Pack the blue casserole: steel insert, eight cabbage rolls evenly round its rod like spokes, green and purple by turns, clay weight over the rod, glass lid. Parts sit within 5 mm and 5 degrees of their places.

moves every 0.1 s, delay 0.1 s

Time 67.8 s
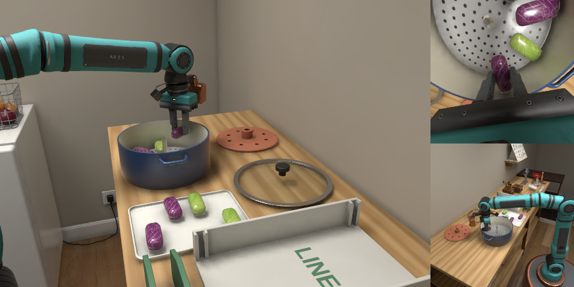C523 R466609525500600500412500547030

R499527499
R499518499
R499509499
hold
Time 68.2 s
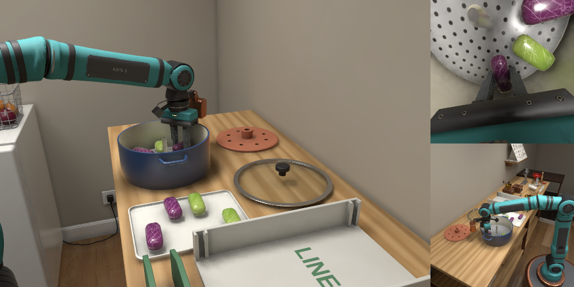C523 R466620525500600500412500547030

R500500500
hold
hold
hold
R499499499500500500514
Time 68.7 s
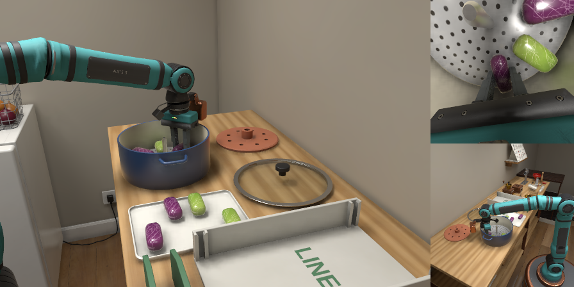C523 R466621525500600500412500547030

hold
hold
hold
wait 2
R500491500
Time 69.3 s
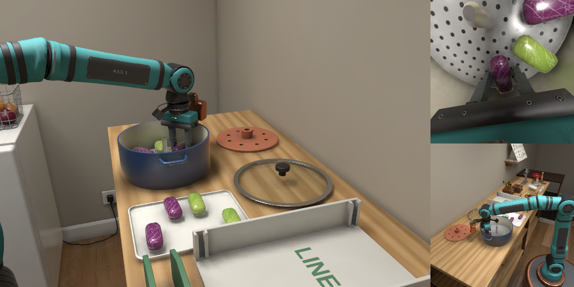C523 R466621525500600500412500547044

R500482499
R501467496500499500500
R502456491
R506449481500496500500
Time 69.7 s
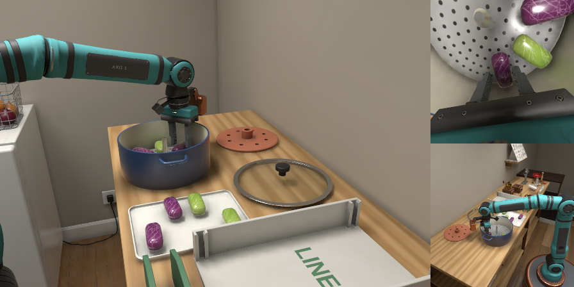C523 R466615525500600500411500546044

R511448469500493500500
R517456456500490500500
R521466446500488500500
R523478440500486500500
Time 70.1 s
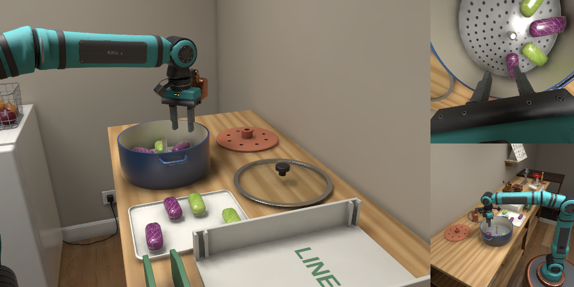C523 R470599515500600500408500539044

R524486437500486500500
R525493435499486500500
R525497435499486500500
R525499435499486499500
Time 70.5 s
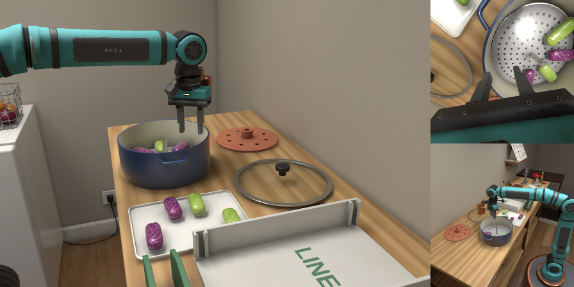C523 R477595497500600501403500526044

R525499435499486499500
R525500435499486499500
R525500435499486500500
R525502435499486500500
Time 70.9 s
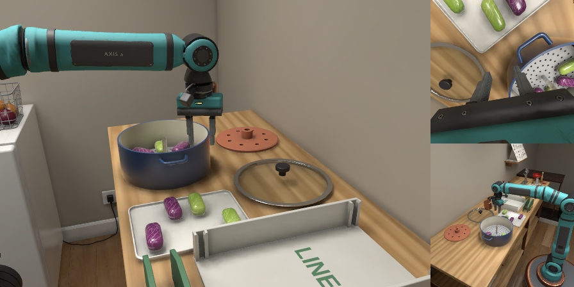C523 R486595473500600500400500508044

R525504435499486500500
R525508435500486500500
R525513436500486500500
R524520439499486500500
